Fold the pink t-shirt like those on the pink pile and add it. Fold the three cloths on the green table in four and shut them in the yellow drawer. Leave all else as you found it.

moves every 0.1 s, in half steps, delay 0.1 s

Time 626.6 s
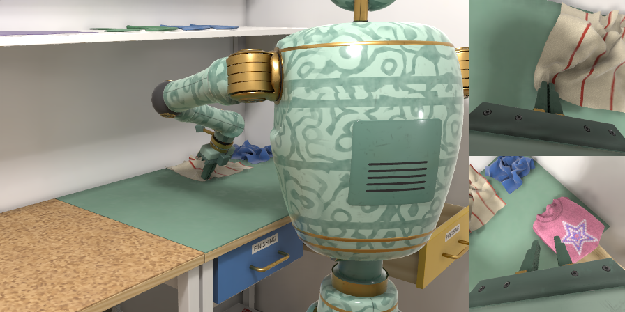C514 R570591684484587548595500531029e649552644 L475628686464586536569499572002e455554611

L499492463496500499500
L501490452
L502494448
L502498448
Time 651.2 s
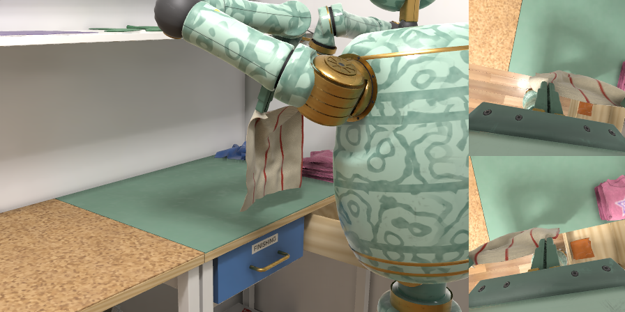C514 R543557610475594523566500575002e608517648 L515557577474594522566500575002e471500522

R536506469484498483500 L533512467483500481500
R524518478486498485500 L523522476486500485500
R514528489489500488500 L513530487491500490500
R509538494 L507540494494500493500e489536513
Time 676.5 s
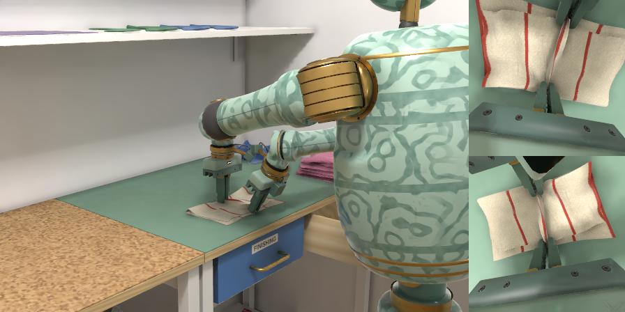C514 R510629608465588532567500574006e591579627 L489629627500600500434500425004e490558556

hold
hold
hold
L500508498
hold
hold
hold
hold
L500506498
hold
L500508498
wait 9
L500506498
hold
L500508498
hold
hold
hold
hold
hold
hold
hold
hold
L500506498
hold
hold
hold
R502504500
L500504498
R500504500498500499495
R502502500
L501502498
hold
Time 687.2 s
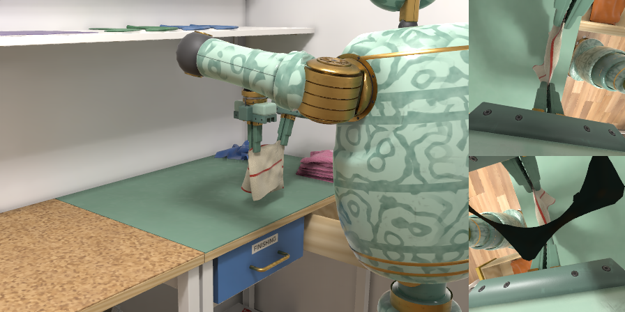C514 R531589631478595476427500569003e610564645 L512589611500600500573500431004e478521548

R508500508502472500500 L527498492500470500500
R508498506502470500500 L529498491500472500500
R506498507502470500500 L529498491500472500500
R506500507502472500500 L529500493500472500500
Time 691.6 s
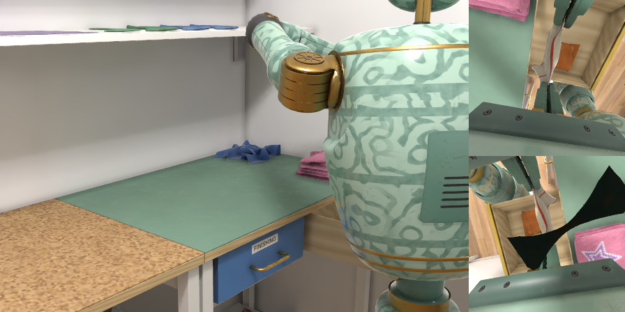C514 R598589651480595477424500565003e664561624 L580589630500600500576500435004e516512605

hold
R498506499 L498506499
R494516499502500501500 L494516499
R490526500 L490526500500500502500
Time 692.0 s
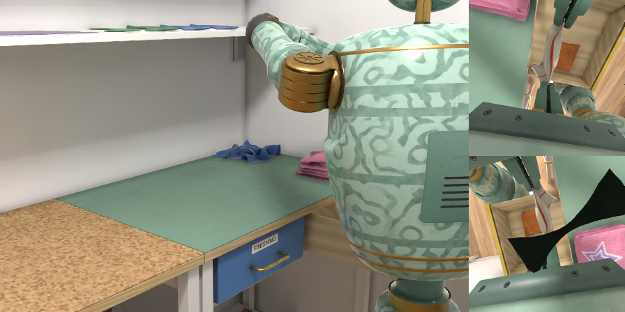C514 R597591651480595477424499565003e664562623 L579591630500600501576500435004e515513605

R488532501502500501500 L488532501503500503500
R486536501503500503500 L488536501
R488536501503502503500 L488536501502500501500
R490536500 L488536501502500501500
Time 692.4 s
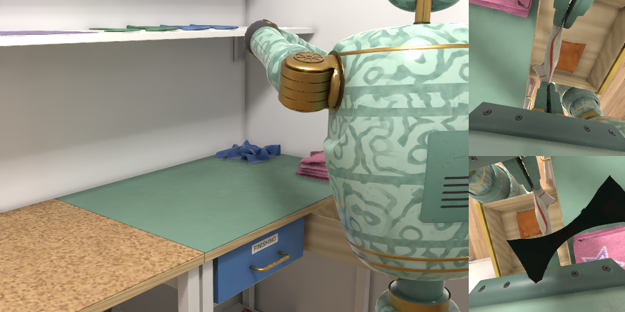C514 R594598651478595479424497565003e661568621 L577598631498600502576503435004e515518606

R490536500502500501500 L490536500503500503500
R490536500503500503500 L492536500
R492538502503502503500e488534482 L492536502503500503500
R494536501503502503500e487534480 L492536502
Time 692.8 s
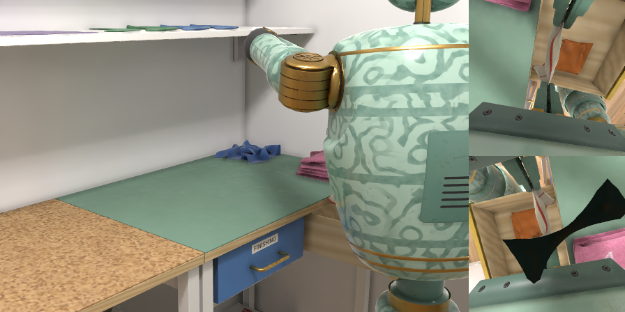C514 R592607652476595480425495565003e658575618 L575607631496600504576506435004e515522607

R494536501503500503500 L494536501502500501500
R496538501505500503500 L496536501503500503500
R496538501505500503500 L498538500
R498538500503500503500 L498538500503502503500
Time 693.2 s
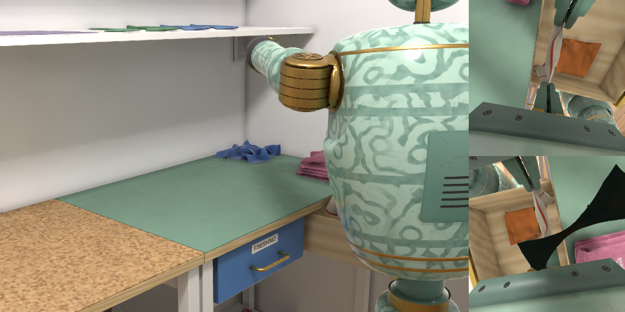C514 R591615652474595482425491565003e657581614 L574615632494600505576508435004e516527608

R498538500503500503500 L496538501503500503500
R498536500505502503500 L498536500503500503500
R500536500505502503500 L502536500505500503500
R507534494503500503500 L507534494505500503500
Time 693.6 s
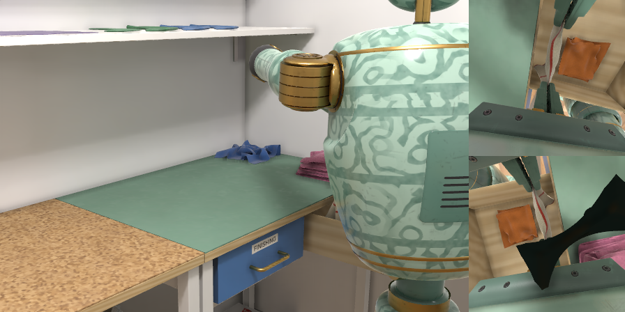C514 R591622653472595484425489565003e656584611 L573622632492599507575511435004e518532608

R512532489503500503500 L511532487503500503500
R517528484 L517528484
R522526480502500501500 L520524481
R524522480 L522522480502500501500
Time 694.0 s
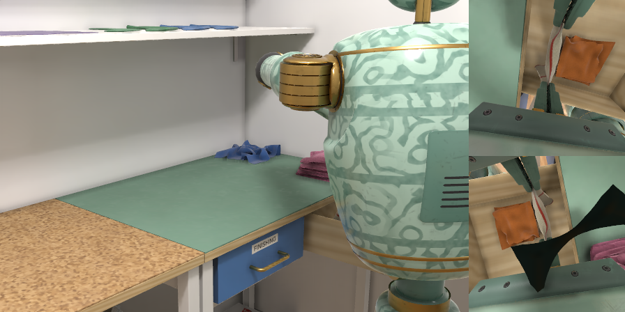C514 R594629650470594486425486565003e659589607 L576630630490599509575513435004e522536609

R524520480500500502500 L524520478
R524520480500500502500 L525520477500500502500
R524520478e522520472 L524520478500500502500
R524520478 L524520478
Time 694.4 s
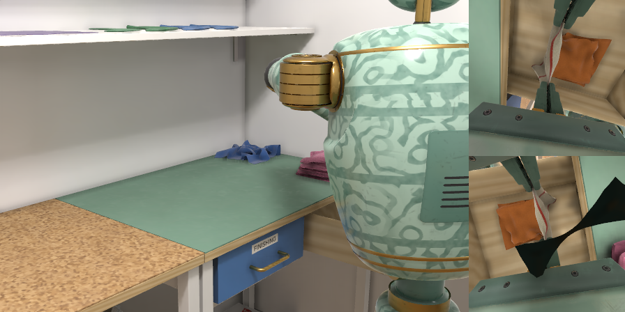C514 R600635645469594486425485565003e666594600 L582635625488599510575515435004e529540609

R524522478 L524522478
R524522480 L522522480
R524524480 L522522480
R522524480 L524522480e519526495
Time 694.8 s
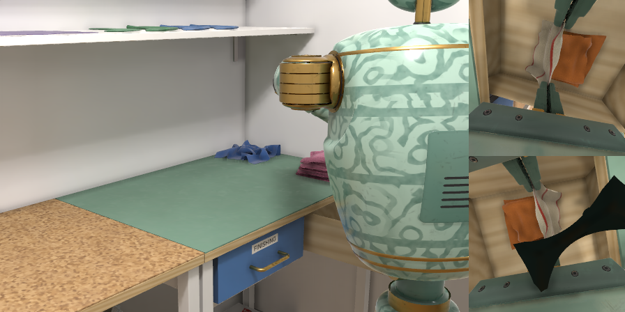C514 R604639641469594486425485565003e669596596 L586639621488599510575515435004e533543609

R522524480 L524524478e513538493
R522524480 L524524478e513538493
R524524480 L522524478e512538491
R524524480 L524522480e510540489
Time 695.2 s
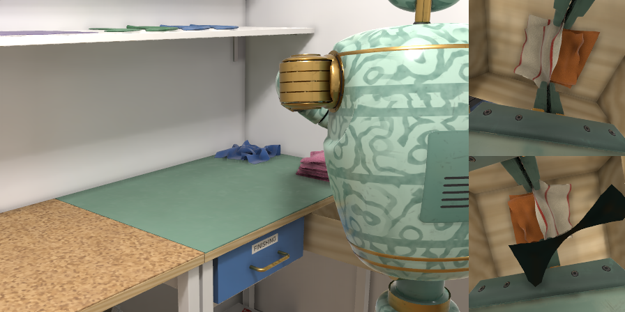C514 R609645637469594486425485565003e673598591 L591645617488599510575515435004e537550608

R524522478 L524522478e512536489
R524522478 L522524478e511538487
R524522480500500498500 L524524478500500498500e509542486
R524524480 L524522480e511538485
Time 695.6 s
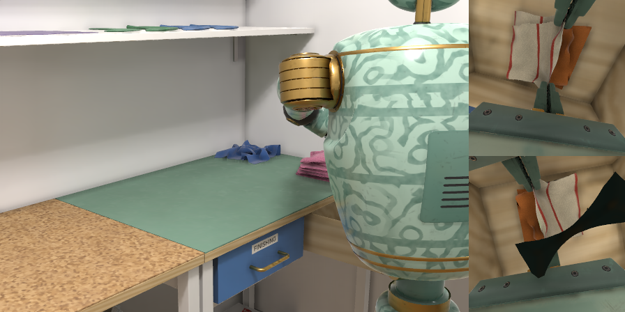C514 R615651632469594486425485565003e679600585 L597651612489599510575515435004e540561604

R522522480 L522522480e513534485
R519518483 L519518483e509532486
R513514487 L513512487e505526486
L504506493
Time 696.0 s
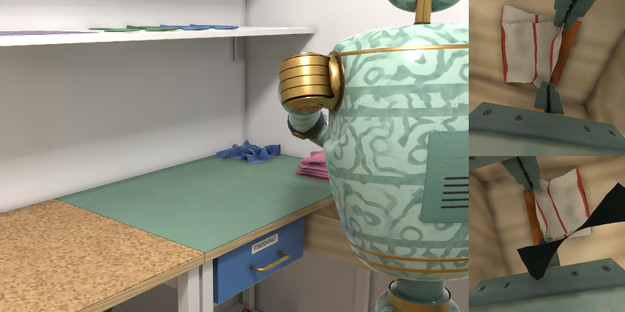C514 R619655628470594486425485565003e682600580 L601655608489599509575514435004e543568601

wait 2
L500500500
R500500500
R502504500498500499500 L501504498497500497500
R503508497495500495513 L503508497495500495512
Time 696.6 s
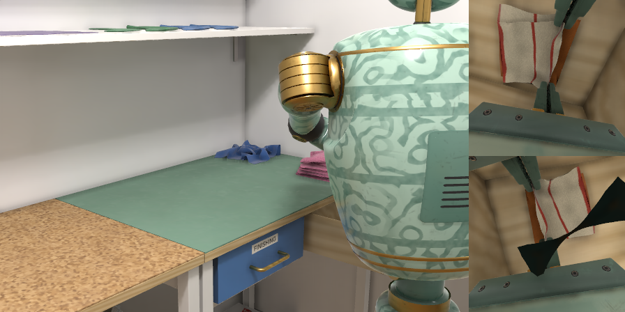C514 R619655628470594486425486565003e681600580 L601655608489599509575514435004e542569601

R501508498495502495500
L502502500497500497500
R502500500500500498500
hold
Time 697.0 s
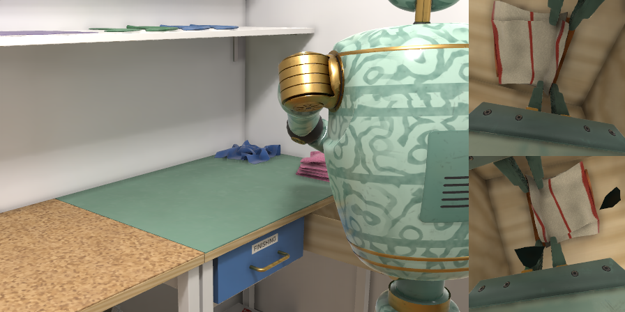C514 R619657628472595483425490566016e681600581 L602657608492600506575510435016e541570600

hold
hold
R504498493497500497500 L505500495497500497500
R509498487494500491500 L512498489494500493500
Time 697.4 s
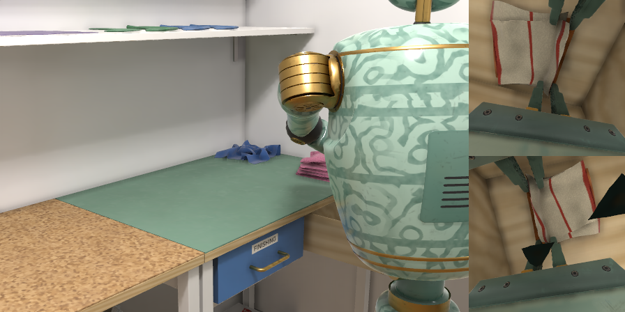C514 R620657627474595482425492566016e681600582 L602657607493600505575508435016e541570600

R515498486491500488500 L517498484491500488500
R519498483490498484500 L518498481488502484503
R517498484489498480500 L515498484486500483500
R512494489490500482504 L512494489486500485500
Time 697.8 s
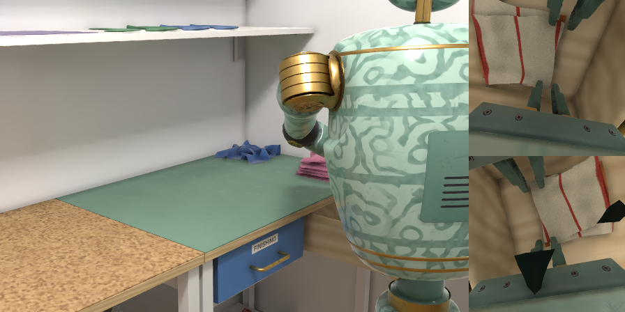C514 R624656624485596475424505565016e681599585 L606656604504600497575495434019e538572600

R503482495493500489500 L505484495
R500472500499500496500 L501472498
R499464502502500500500 L498464500
R496462501502500501503 L497462503502500501504
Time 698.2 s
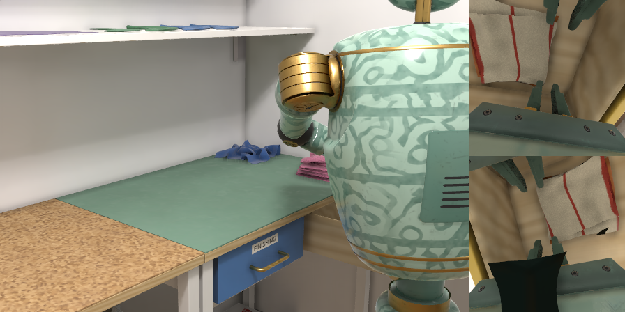C514 R624652624490596473425510565020e681597588 L607652603507600494575490434019e536571600

R495460503504500501500 L495462503503500503500
R494460508505500503500 L493460504503500503500
R490462509505500503500e500494510 L489462507503500503500
R489464513505500503503 L486464510503500503504
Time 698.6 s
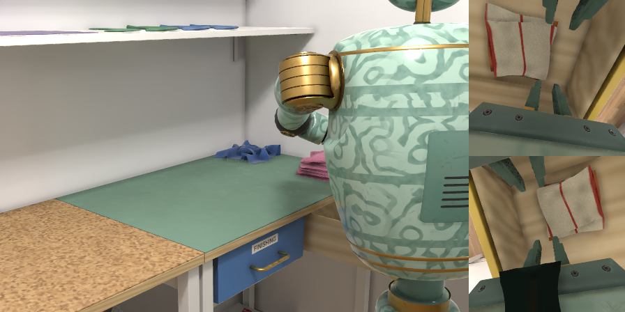C514 R623644625488596476425507566023e683594590 L605644604506600496575493434023e534565603

R485466516505500503500 L482468512503500503500
R483468516 L480468513503500505500
R482470519502498501500 L479468513
R482470519505500503503 L479470513501500504500
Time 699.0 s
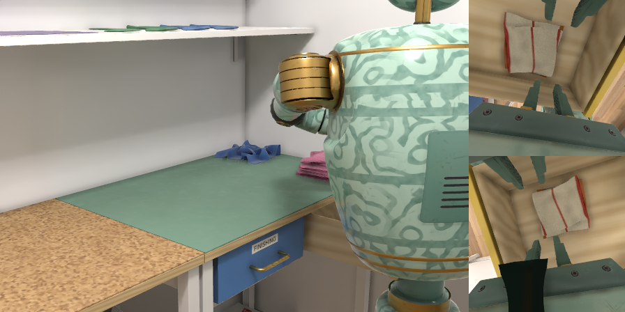C514 R619636629487597479424504565026e682592595 L601636607502600498575497434027e531558606

R482470521505500503500 L477472514503500503500
R482472521 L477472514503500503503
R485476516502500501500 L480476513
R488482511 L488484509500500502500
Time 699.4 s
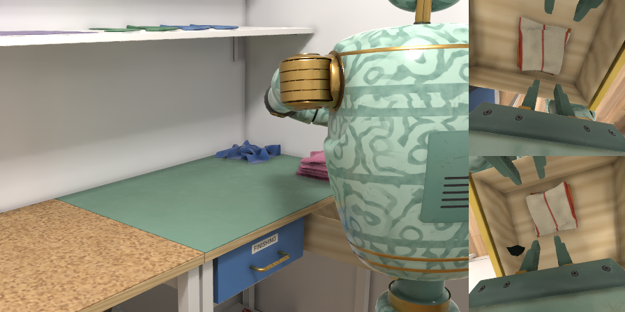C514 R616630633486597482424501565029e680590599 L596630610500600500575500434030e528554607

L495492503
hold
hold
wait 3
R498482500500508502500 L496484501502494500500
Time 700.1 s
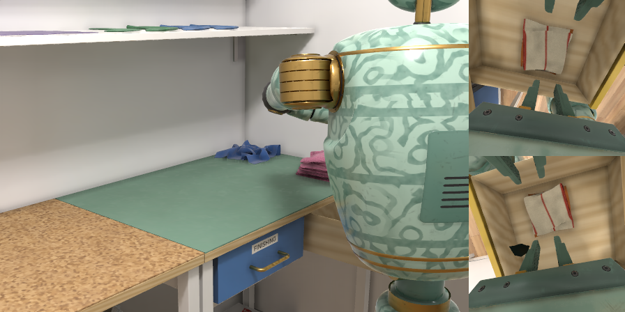C514 R615629634485597482424500565029e679589600 L595629611500600500575500434030e527552607

R497464503500516502500 L493466506503488497500
R497446505499526502500 L488450511505482497500
R495434505499532502500e517470519 L480440513505478497500
R496432507499536502500e515468521 L475438516507474496500
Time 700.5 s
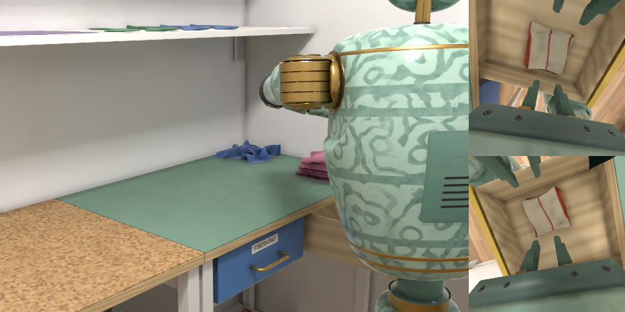C514 R614620635481597484435500576029e682583604 L593621613502600503582501442030e522544608

R496434509497536503503e515466521 L470444522507474496503
R496444509497536505500 L466454522505474497500
R494450510499536504500 L465462525505474497500
R496460509499536504500 L463472525508472498500
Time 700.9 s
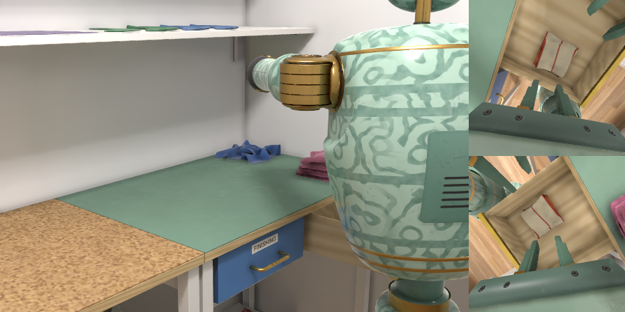C514 R613607637475596489458499591032e686577607 L586609618504600509592500460033e514536607

R496466511499534504500 L461480526510470500500
R497470513499534506500 L459484526513468501500
R497472513499536506500 L454484530513468501500
R497474513501536506500 L448486533513468501500
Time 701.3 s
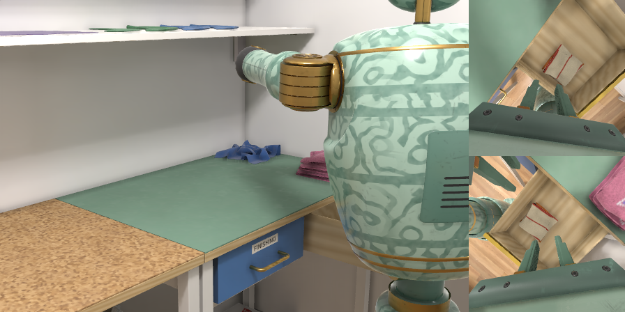C514 R613600639469595496484499599032e688573608 L578605624501598518598502482033e507530605

R497474515501536506503e506496499 L442488534511468502500
R498476517501536506500 L439488537511468502500
R497478515499536506500 L437488538513468501503
R498480517499536506500 L437490540513468501500
